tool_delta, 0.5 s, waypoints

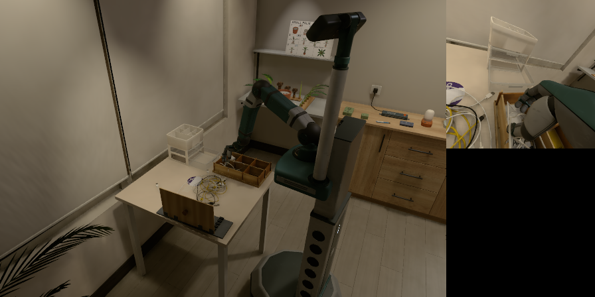R 15 1055 1633, -25 96 -14, -32 6 94, 34, tips 15 23 125, 24 71 126, 6 72 125. Base. Camera 1151, 0 51 86, 100 0 0

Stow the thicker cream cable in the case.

R510496433504495500501t500500500i500501500m500500500 B500500500
